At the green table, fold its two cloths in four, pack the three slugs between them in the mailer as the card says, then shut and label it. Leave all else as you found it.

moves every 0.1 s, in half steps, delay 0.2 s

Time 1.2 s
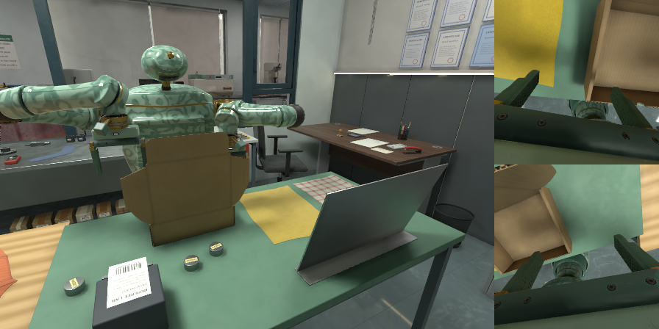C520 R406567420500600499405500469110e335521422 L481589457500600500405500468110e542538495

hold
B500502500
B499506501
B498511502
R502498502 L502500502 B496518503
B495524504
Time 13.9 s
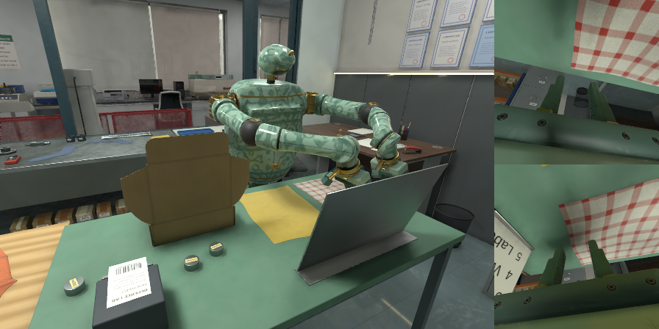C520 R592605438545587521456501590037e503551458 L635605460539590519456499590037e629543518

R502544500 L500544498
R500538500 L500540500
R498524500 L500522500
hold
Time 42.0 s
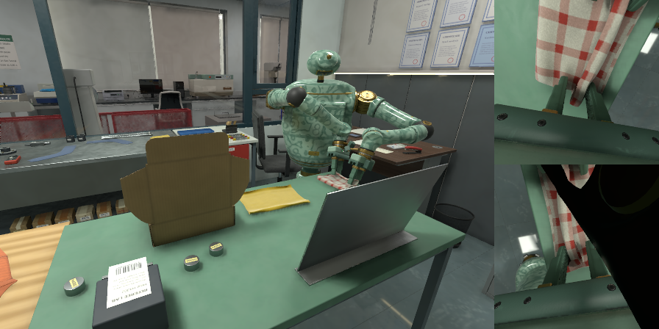C520 R605614526484589457416465459029e555524543 L616616501469594484584535541029e701561532

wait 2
R508464505 L508464505
R510430507502500498503 L512430507500500496503
R484430499503502492500 L486428495501502490500
R451450487503504484503 L453446481501504484503
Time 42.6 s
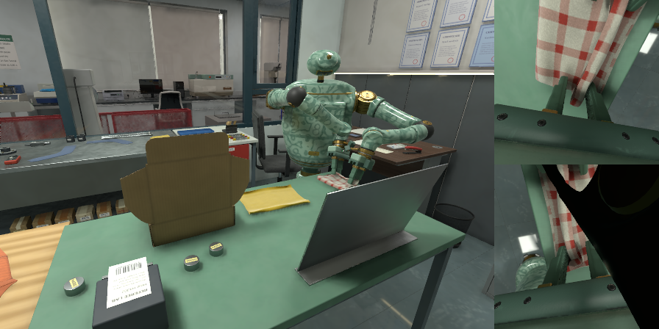C520 R606609526484589457416465459030e554519544 L617611501469594484584535541030e702557532

R425464477503506480500 L426460469501504480500
R418468474505506480503 L418464464501504478503
R417470476505506480500 L418464464502506476500
R417470476505506480503e368500527 L418464464502506476503
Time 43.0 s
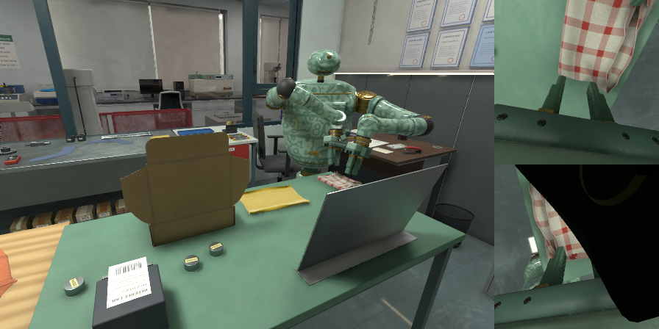C520 R593598523495592461411478461038e532514544 L604600495482597486589522539038e684551520

R418470474503506480500e375506536 L416464464499504478500
R418470474503506478504 L416464464499504478504
R418468474505506478500 L418466464499504478500
R423470477505504482500 L424466467499504480500
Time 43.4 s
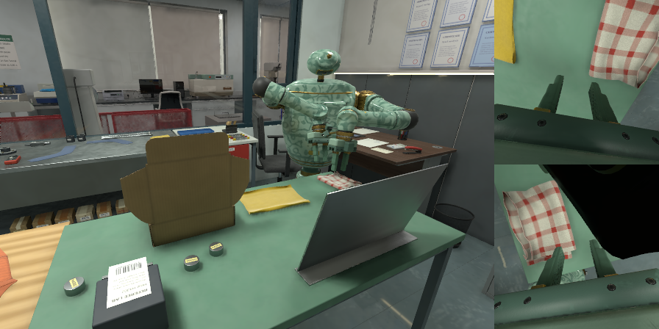C520 R578593518506593463407491463045e506515552 L589593488496599488593508536045e657542514

R451482487503502488500 L451478481499504488500
R484492495500502496500
hold
L504500498
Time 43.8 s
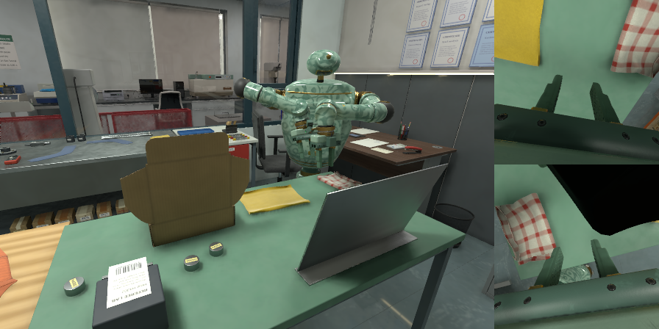C520 R564588515516593466406504466045e493516560 L576588483508599488594496534045e639537516

hold
hold
R500500502
hold
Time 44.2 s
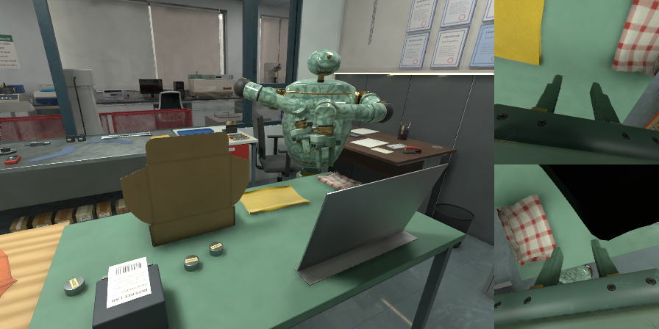C520 R565588514515593465406503466045e493516559 L577588482507599488594497534045e639537515

L502500502
R502500502 L502500502
hold
R502498502
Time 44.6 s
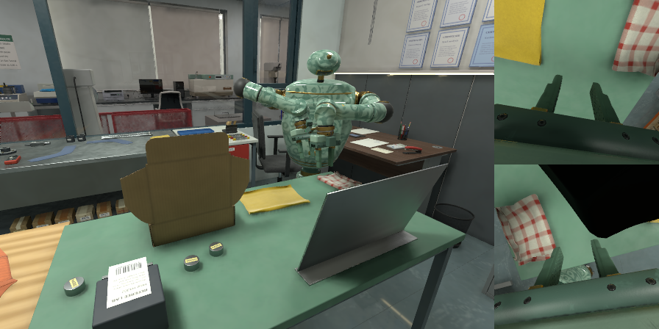C520 R565588515515593465406503466045e493516559 L577588483507599488594497534045e640537515

R500498502
hold
hold
B502497500
B505493500
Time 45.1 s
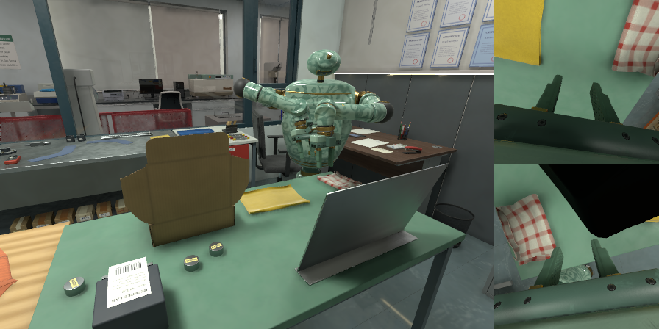C520 R565588515515593465406503466045e493516559 L577588483507599488594497534045e640537515

B508489500
B511485500
B513482501
B515479501
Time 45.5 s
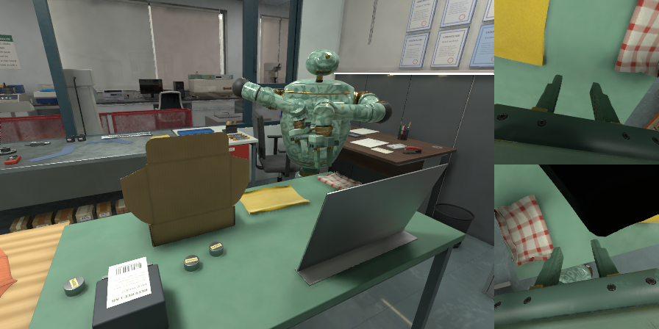C520 R561588513515593465406503466045e488516557 L573588481507599488594497534045e635537513

L500498502 B517476501
B519474501
B521471502
B523469502
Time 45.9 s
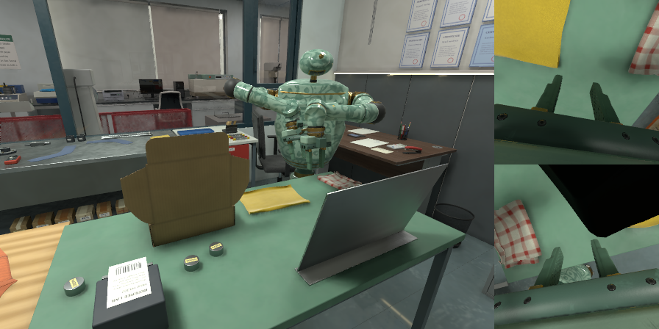C520 R551588509515593465406503466045e477516552 L563588477507599488594497534045e624537509

B523468501
B524467501
B524466502
B525466502
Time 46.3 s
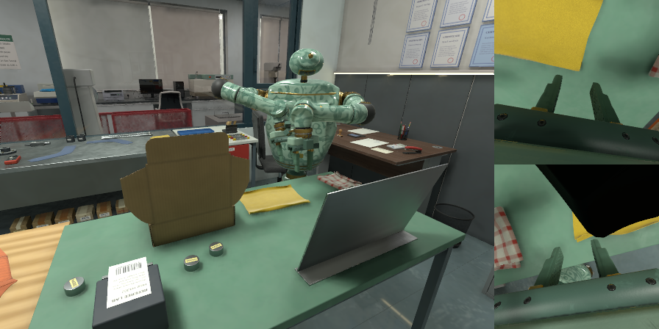C520 R537588502515593466406503465045e462516545 L549588470507599488594497534045e610537503

B525466501
B524467501
B522468501
B521470501
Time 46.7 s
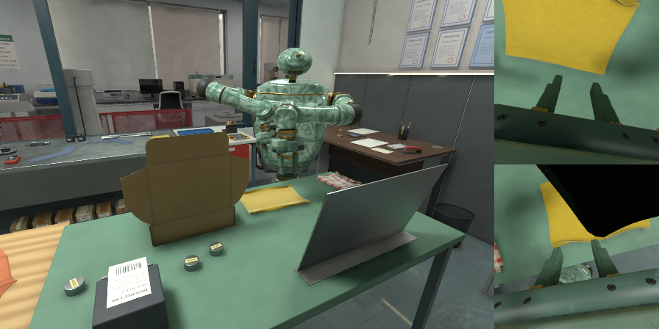C520 R521588495516593466406503465045e447516538 L533588463507599488594497535045e594537496

B520472501
B519475501
B517477501
B515480501
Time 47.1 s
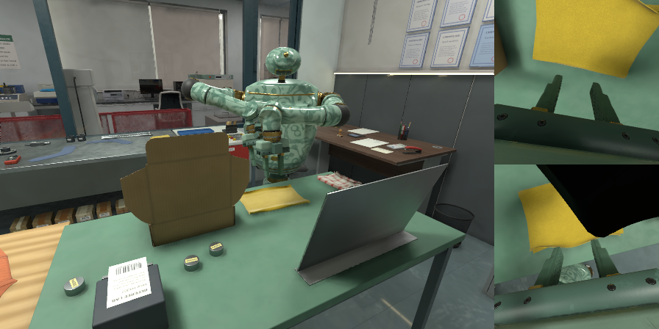C520 R506588488516593466407503465045e433516532 L518588457507599488594497535045e581537490

B512483501
B509487501
B507491501
B504494500
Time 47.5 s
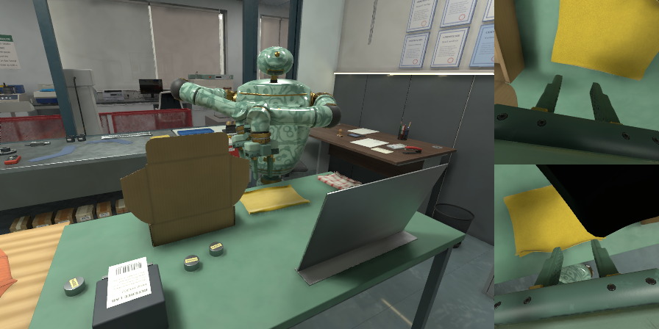C520 R498588485516593466407503464045e425516528 L511588453508599488593497535045e573537487

hold
hold
hold
hold
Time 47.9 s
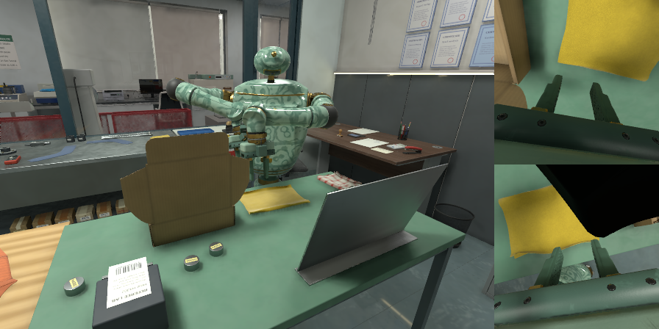C520 R496588484516593466407503464045e423516527 L509588452508599488593497535045e571537486

hold
hold
hold
R493538482500500500503 L489542491500500500503
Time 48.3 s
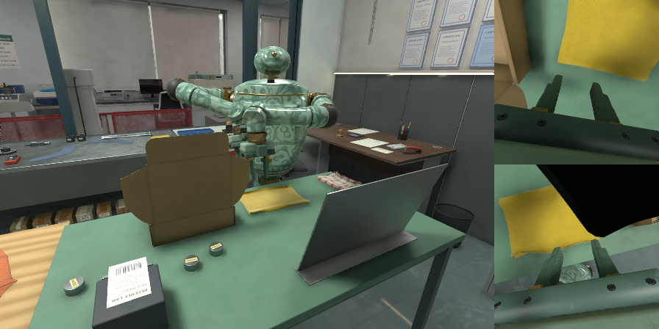C520 R496588484516593466407503464045e424516527 L509588452507599488593497535045e571537486

R484578463500500500505 L475584482500500500505
R479596456 L469602480
R482586463 L475592482
R489572477 L485576491
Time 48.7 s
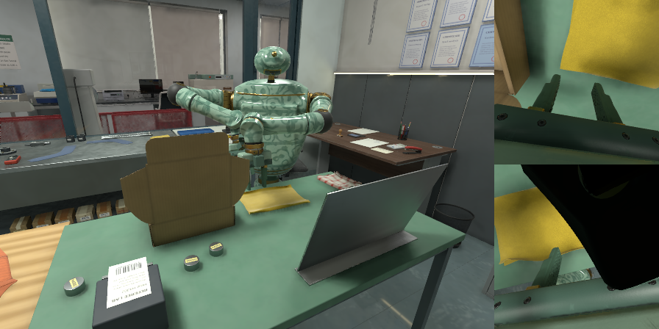C520 R493603477516593466407503464050e424524525 L504604449508599489593496535050e565545488

R495560488 L490562495
R496552494 L494554498
R498544500 L498546500
R500526502 L500526502
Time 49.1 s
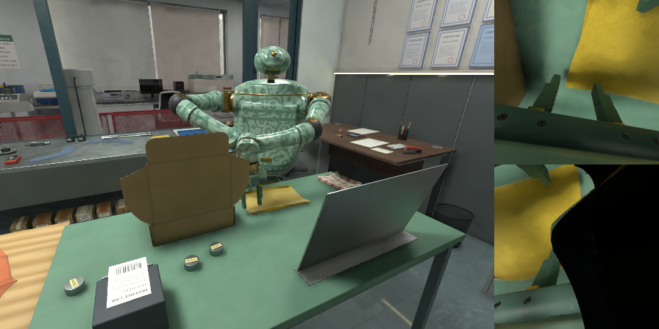C520 R492614474516593466407503464050e426533523 L503616448508599489593496535050e559553492

hold
L500504500
hold
hold
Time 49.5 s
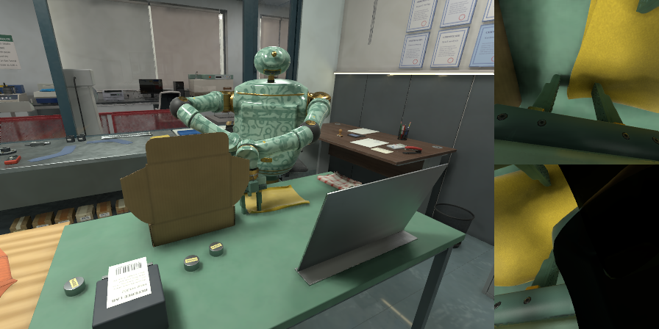C520 R492617474516593465407502464050e426535523 L503619448508599488594497535050e558554493

R500506500 L500506500
R502506500502500500488 L500506500500500502488
R506506502502500498500 L506506502
R512506505502500498490 L512506503500500500487
R514504507500500498490 L516506505
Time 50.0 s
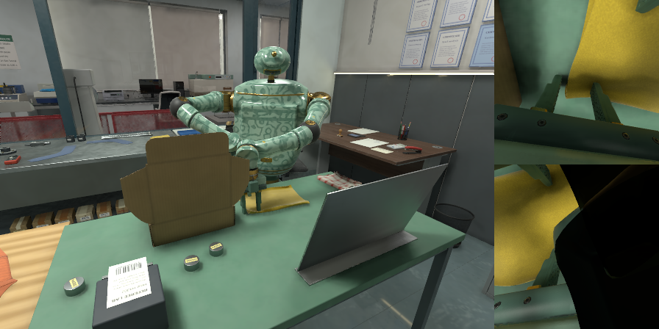C520 R492617474516593466407502464038e426535523 L503619448508599488594497535038e559554492

R516504507500500500490 L516504505500500498490
R516504507502500500490 L518504505502498498490
R516504505502500498491 L516504505502500500493
R514504505502500498492 L516504505500500500493
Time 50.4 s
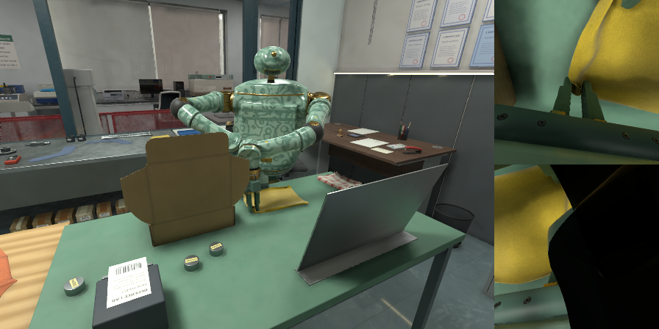C520 R495617475517592466407504464017e428535522 L505619449509599488594496535015e563555491

R514504507500500498495 L516504505500500498500
R510504507500500500495
L506504500
R502504502502500500500
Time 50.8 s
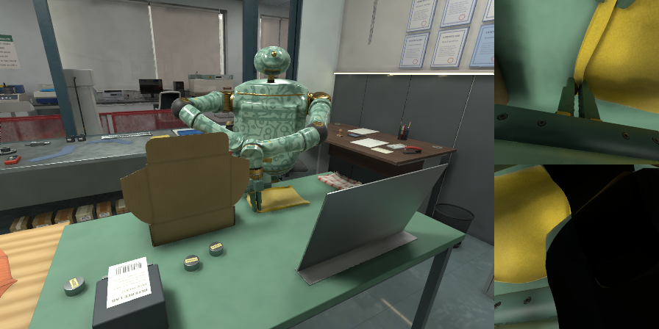C520 R497617476518592466407505465008e429536521 L508619450509599488594495535008e566555490

hold
hold
hold
R516470507497500510500 L518470505497498508500
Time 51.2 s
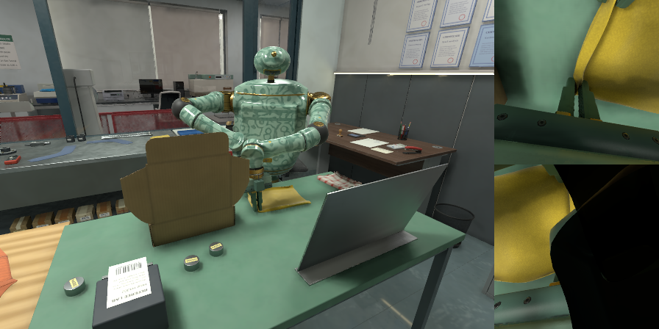C520 R498617476518592466407505465008e429535521 L508619450509599488594495535008e566555490

R533438512495500518500 L535438510495498516500e590472474
R553426518493500520500 L555426518493500520495e612466475
R564438526495500518500 L565438524495500518500
R570454529495500516500 L570452529495500514500
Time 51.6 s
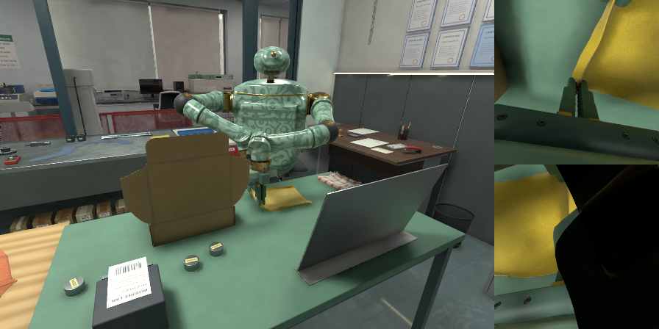C520 R504607478509592463407495465005e436527518 L514609452501599485593505535004e581551486

R578468531495500514490 L578466529497500512500
R584482532495500512500 L584480532497500512500
R584492534495500512500 L586492532497500514500
R582504534495500514500 L584504532495500514500
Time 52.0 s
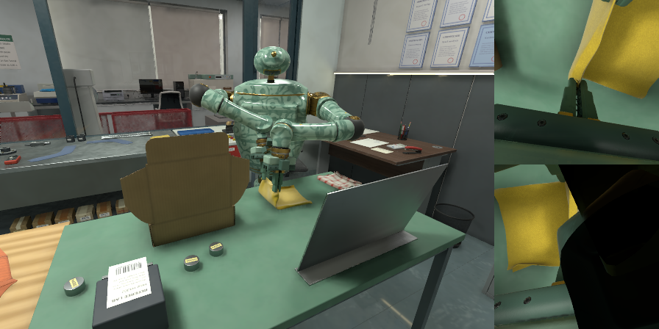C520 R520600484500591460408484465004e455520513 L530602458491598481592515535004e604549488

R580518531495500514500 L580518531495500514500
R574534529495498514500 L572530529495500514500
R564544526495498514500 L565544524495500514500
R547552521495500514500e582542509 L547554517495500514500
